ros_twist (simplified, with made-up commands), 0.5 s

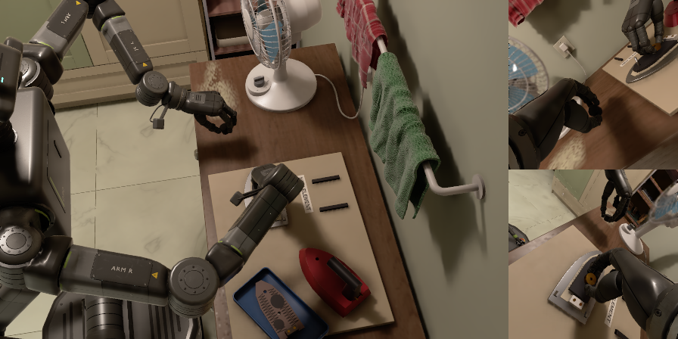R 521 -14 52, 0 0 -100, -15 99 0, 21, tips 15 29 124, 24 65 125, 6 64 125, -10 40 63, -21 39 57. L 455 215 72, 36 -8 -93, -90 21 -37, 20, tips 15 -29 124, 23 -62 126, 6 -65 126, -10 -41 64, -21 -39 58. Camera 422 -836 1343, 6 58 -82, 98 -19 -6

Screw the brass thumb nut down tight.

right_twist: {linear: {x: -0.001, y: 0.000, z: -0.001}, angular: {x: 0.01, y: 0.01, z: -1.46}}
right_gripper: {position: 0.005}
right_thumb: {thumb_x: 0.001, thumb_y: 0.004, thumb_z: -0.001}
right_index: {index_x: -0.001, index_y: -0.002, index_z: 0.001}
right_middle: {middle_x: 0.000, middle_y: 0.000, middle_z: 0.000}
right_ring: {ring_x: 0.000, ring_y: 0.003, ring_z: -0.006}
right_little: {little_x: 0.000, little_y: 0.002, little_z: -0.002}
left_twist: {linear: {x: -0.001, y: 0.000, z: 0.000}, angular: {x: 0.00, y: 0.00, z: 0.00}}
left_gripper: {position: 0.017}
left_thumb: {thumb_x: 0.000, thumb_y: 0.000, thumb_z: 0.000}
left_index: {index_x: 0.000, index_y: 0.000, index_z: 0.000}
left_middle: {middle_x: 0.000, middle_y: 0.000, middle_z: 0.000}
left_ring: {ring_x: 0.000, ring_y: 0.000, ring_z: 0.000}
left_little: {little_x: 0.000, little_y: 0.000, little_z: 0.000}
